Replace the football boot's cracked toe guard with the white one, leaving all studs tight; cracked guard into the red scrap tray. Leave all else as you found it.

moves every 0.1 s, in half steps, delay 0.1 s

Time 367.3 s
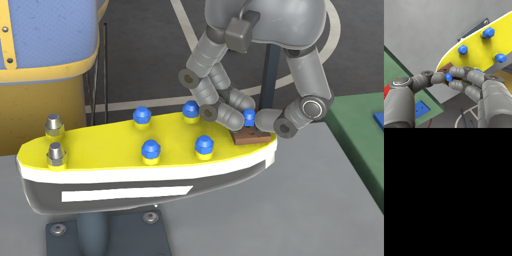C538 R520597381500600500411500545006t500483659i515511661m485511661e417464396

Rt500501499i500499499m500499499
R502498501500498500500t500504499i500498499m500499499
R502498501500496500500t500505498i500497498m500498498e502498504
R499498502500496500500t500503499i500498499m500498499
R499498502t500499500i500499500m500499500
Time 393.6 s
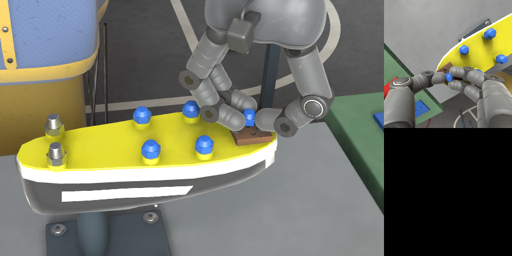C538 R521597381500600500410500544005t500484658i515512660m485511660e417463397

Ri500508500m500509500
Rt500497500i500505500
Ri500502500m500502500
hold
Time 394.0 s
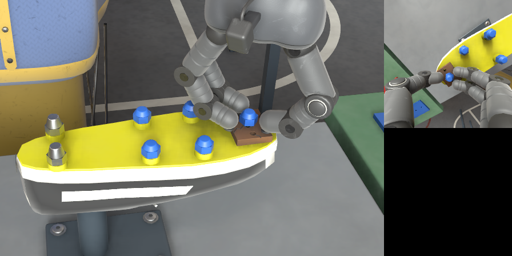C538 R521597381500600500410500544019t500479658i515520660m485520660e417463397

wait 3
R500498503500502500500t500505500i500496500m500496500
Ri500495500m500495500
R500498503500502500500t500505500i500495500
Rt500503500i500495500m500495500
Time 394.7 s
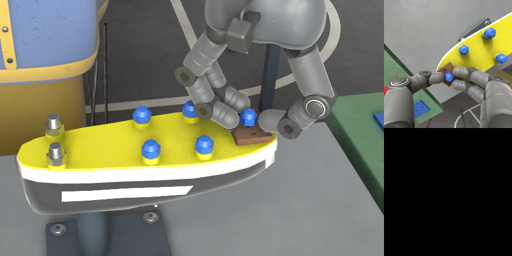C538 R521597381500600500410500544014t500482658i515518660m485518660e417464396

Rt500503500i500495500m500495500
Rt500503500i500495500m500495500
Rt500498500i500499500m500495500
Ri500501500m500495500
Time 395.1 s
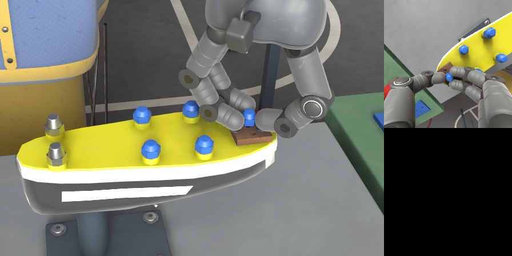C538 R521597381500600500411500545005t500485659i515513661m485512660e417464396

Rm500495500
R499498502500498500500t500502499i500498499m500499499
Rt500505498i500496498m500499498
R500498500500498500500m500499498
Rt500501499i500500499m500501499
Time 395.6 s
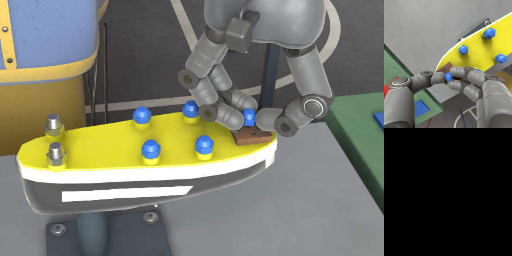C538 R521597381500600500410500544004t500484658i515512660m485510660e416464396

Rt500496500i500505500m500506500
Rt500494500i500508500m500509500
Rt500494501i500508501m500509501
hold
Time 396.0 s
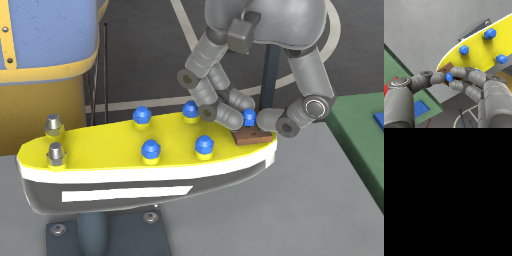C538 R521597381500600500410500544012t500481658i515516660m485515660e416464397

Ri500502500
Rm500501500
hold
R500498503
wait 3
R500498503500502500500t500505500i500496500m500495500
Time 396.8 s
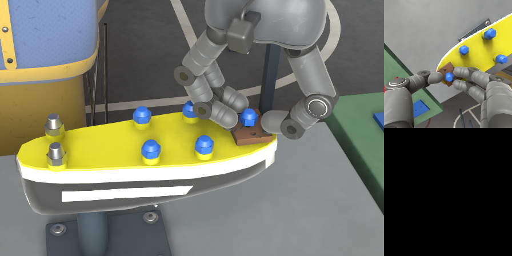C538 R521597381500600500410500544021t500478659i515520660m485521660e416464396

Rt500506500i500495500
Rm500495500
Rt500504500i500495500m500494500
Rt500503500i500495500m500495500
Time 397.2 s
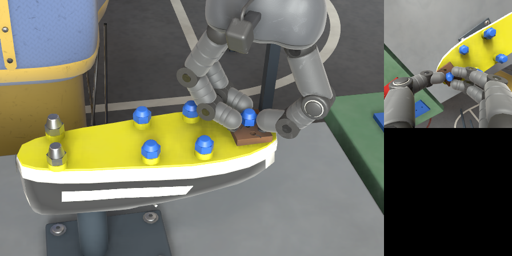C538 R521597381500600500410500544010t500483659i515516660m485516660e417464396

Rt500503500i500495500m500494500
Rt500498500i500499500m500494500
Rt500500499m500499499
Rt500502498i500498499m500499498
Rt500505497i500497498m500498497
R500498503500498500500t500504498m500498498
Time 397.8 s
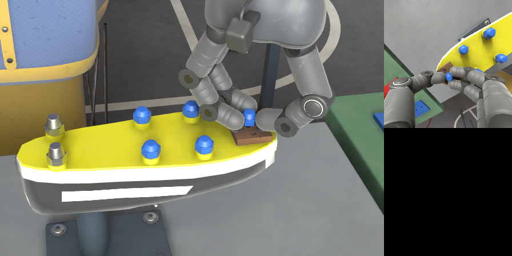C538 R521597381500600500410500544005t500484658i515513660m485511660e416464396

Rt500502499i500498499m500499499
Rt500501500i500499500m500499500
Rt500498500i500501500m500501500
Rt500497500i500503500m500503500
Rt500496500i500504500m500504500
R499498502t500495500i500505500m500505500
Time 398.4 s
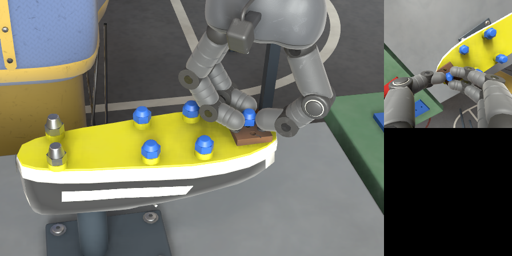C538 R521597381500600500410500544008t500483658i515514660m485513660e416464396

Ri500507500m500507500
Ri500505500m500506500
Ri500502500
hold
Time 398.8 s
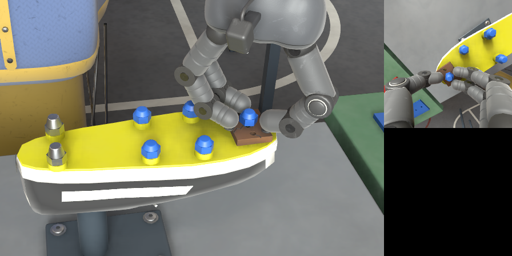C538 R521597381500600500410500544019t500479658i515520660m485519660e416464396

hold
hold
R499498502499502502500t500505500i500496500m500496500
R499498502499504502500t500506500i500495500m500495500
Ri500495500m500495500
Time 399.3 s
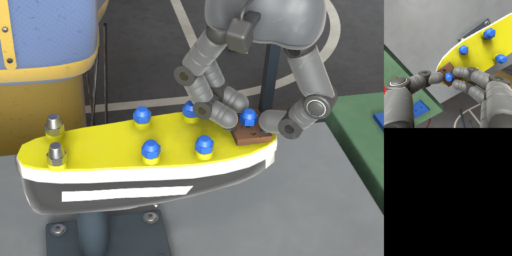C538 R520597381500600500410500545016t500481658i515519660m485519660e417464397

Rt500503500i500495500m500495500
Rt500498500i500495500m500495500
Ri500495500m500495500
Ri500495500m500495500
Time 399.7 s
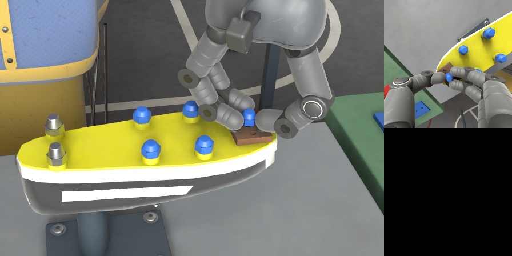C538 R520597381500600500411500545008t500482658i515512660m485513660e417464397

Ri500499500m500495500
Rt500501500m500499499
R502498501500498500500t500503499i500498498m500499498
R502498501500496500500t500505498i500497498m500498498
hold
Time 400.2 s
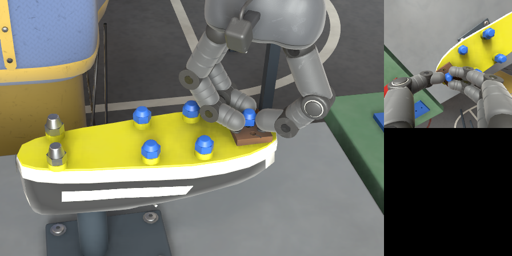C538 R520597381500600500410500544006t500483658i515511660m485511660e417464397

Rt500501499i500500499m500500499
Rt500497500i500506500m500506500
Rt500494501i500509500m500509500
Ri500509500m500509500
hold
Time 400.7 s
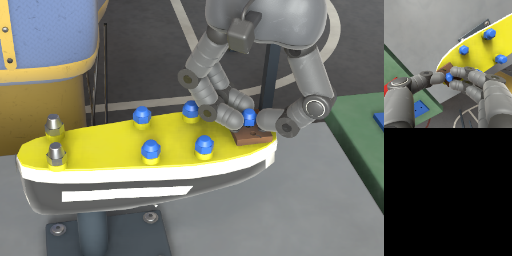C538 R521597381500600500410500544015t500480658i515517660m485517660e417463397

Rm500502500
hold
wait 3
R499498502500502500500t500505500i500496500m500496500
Rt500506500m500495500
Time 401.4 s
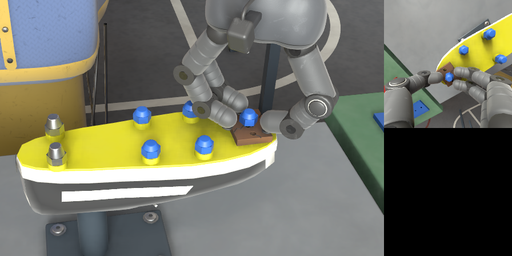C538 R521597381500600500410500544020t500478659i515521660m485521660e417464397

Ri500495500m500495500
Rt500504500i500495500m500495500
Rt500499500i500495500m500495500
Rt500498500i500495500m500495500
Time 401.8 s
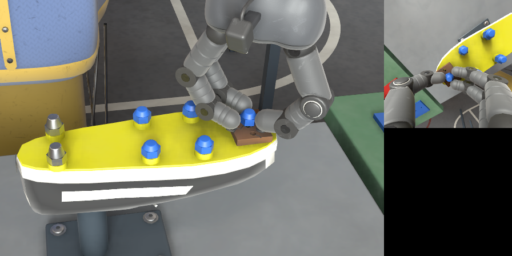C538 R520597381500600500410500544010t500484659i515516660m485515660e417464397

Ri500495500m500495500
Ri500495500m500495500
Rt500501500i500501500m500498500
Rt500503499i500500499m500499499
R502498501500498500500t500504498i500499499m500498498
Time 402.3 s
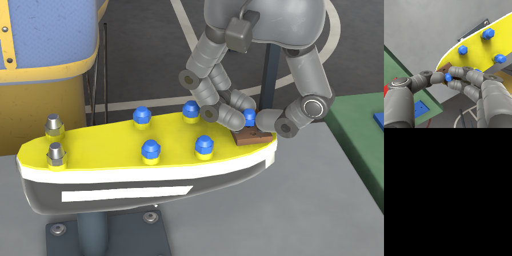C538 R520597381500600500410500544006t500483659i515511660m485511661e417464397

Rt500505497i500497498m500497497
Rt500502498i500500499m500500498
Rt500497500i500506500m500505500
Rt500494501i500509501m500509501
Rt500494501i500509501m500509501
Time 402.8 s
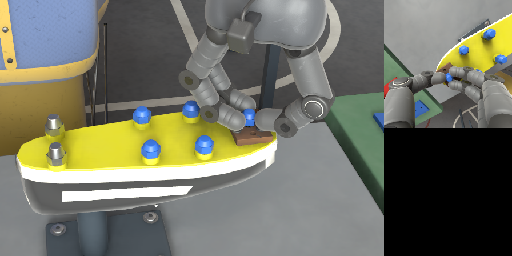C538 R521597381500600500410500544009t500483658i515514659m485514660e417464397

Rm500506500
Ri500502500
hold
hold
hold
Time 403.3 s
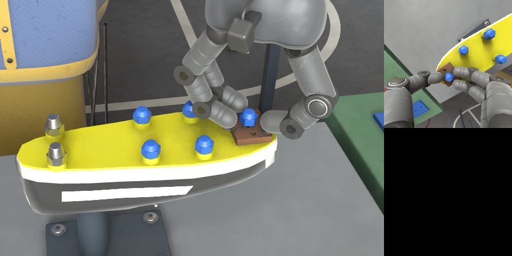C538 R521597381500600500410500544021t500478659i515521660m485521660e417464397

Rm500499500
R500498500500502500500t500505500i500496500m500496500
Rt500506500i500495500m500495500
R500498503i500495500m500495500
Rt500503500i500495500m500495500
Rt500503500i500495500m500495500
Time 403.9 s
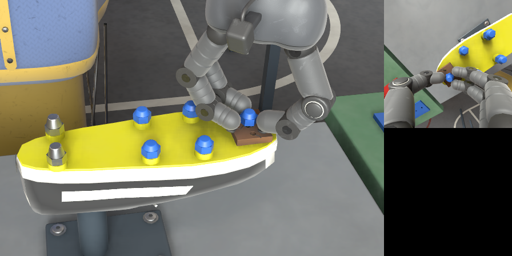C538 R521597380500600500410500544012t500483659i515516660m485517660e417464397

Rt500503500i500495500m500495500
Rt500499500i500495500m500495500
Ri500500499m500494500
Rt500500499i500499499m500499499
Rt500503499i500498499m500499499
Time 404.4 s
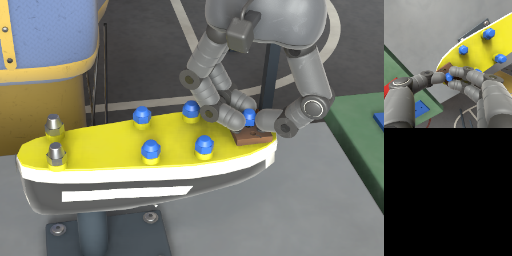C538 R520597381500600500410500544006t500483659i515512660m485511661e417464397

R500498500498498499500t500505498i500496499m500498498
Rt500504498i500497499
R499498502500498500500t500500499i500500499m500499500
Rt500498500i500502500m500501500
Rt500496500i500503500m500502500
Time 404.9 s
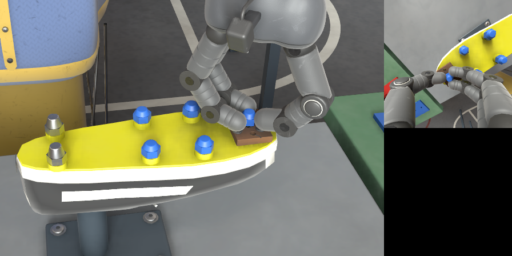C538 R521597381500600500410500543004t500485658i515511660m485511661e417463397

Rt500495500i500504500m500504500
Rt500495500i500505500m500505500
Rt500496500i500507500m500509500
Rt500498500m500508499
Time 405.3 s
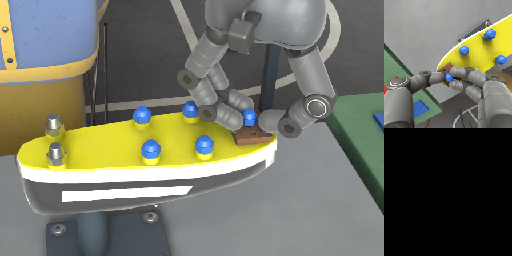C538 R521597380500600500410500543015t500479658i515516660m485516661e417464397

Rm500504499
hold
Rm500499500
hold
R500498503500502500500
R502498504500506500500t500505500i500496500m500496500
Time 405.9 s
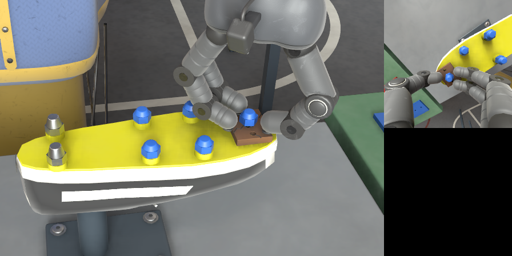C538 R520597380500600500410500543021t500477658i515520660m485521660e417464397

Ri500495500m500495500
Rt500505500i500495500
Rt500503500i500495500m500495500
Rt500503500i500495500m500495500
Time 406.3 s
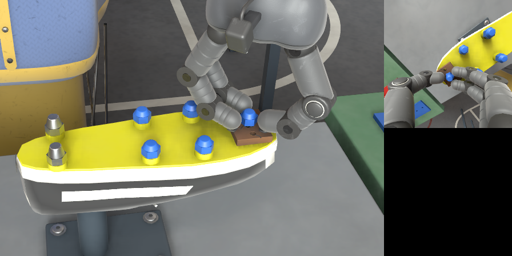C538 R521597381500600500411500545011t500483658i515516660m485516660e417464396

Rt500503500i500495500m500495500
Rt500504500i500500499m500495500
Rt500499500i500501499m500495500
Rm500495500
R499498502500498500500t500501499i500497499m500499499
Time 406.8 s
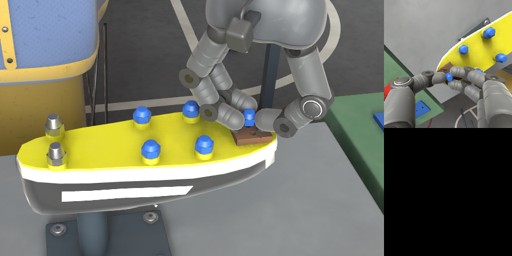C538 R521597381500600500411500545006t500484659i515514660m485511661e417464396

R499498502500496500500t500504498i500496499m500499498
Ri500497499
R500498500500498500500t500501500i500500499m500499500
Rt500498500i500502500m500500501
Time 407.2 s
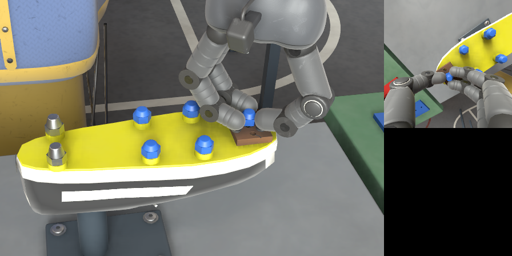C538 R521597381500600500410500544004t500485658i515512660m485511660e417464396

R499496502t500496500i500504500m500502501
Rt500495500i500505500m500503500
Rt500495500i500505500m500505500
Ri500505500m500511499
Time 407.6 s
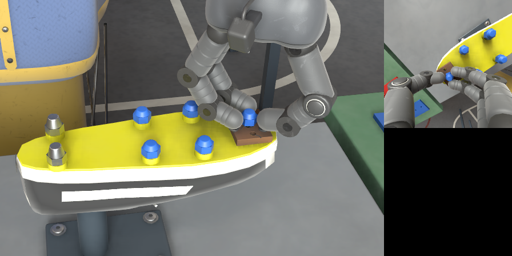C538 R521597381500600500410500543012t500481659i515517660m485513661e417464396

Rm500511499
Rm500506499
Rm500501500
Rm500498500
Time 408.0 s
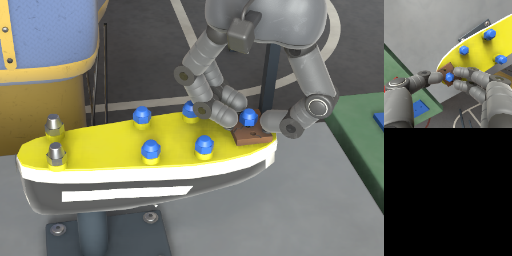C538 R521597381500600500410500543021t500478658i515520660m485523660e417464396

hold
R500498503500502500500
R500500503500504500500t500504500i500496500m500496500
R500500503500504500500t500505500m500496500
Ri500496500m500495500
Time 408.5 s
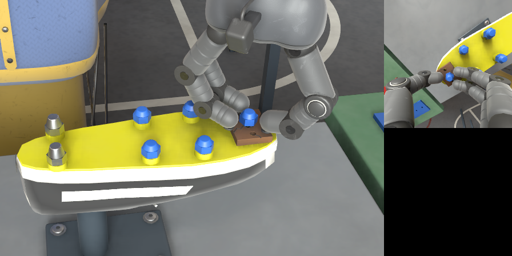C538 R521597381500600500411500545015t500481658i515518660m485518660e417464396

Rt500503500i500495500m500495500
Rt500503500m500496500
Rt500503500i500496500m500495500
Rt500504500i500495500m500495500
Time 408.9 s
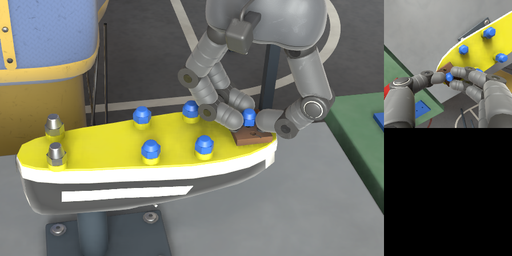C538 R521597381500600500411500545008t500484659i515514660m485514660e417464396

R499498502t500498500i500501500m500495500
Ri500501500m500495500
R499498502500498500500t500501499i500499499m500499499
R500498503500496500500t500505498i500496499m500499498
Rm500498498
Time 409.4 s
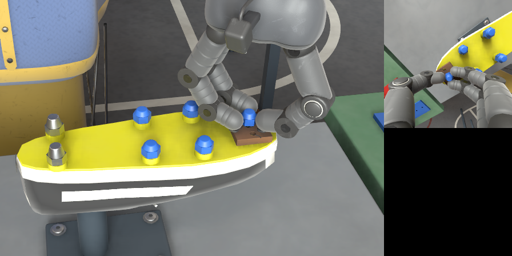C538 R521597381500600500411500545007t500483659i515514660m485510661e416464396

Rt500502498i500499499m500501499
R499498502498498499500t500497500i500505500m500506500
Rt500493500i500508500m500509500
Ri500508501m500509501
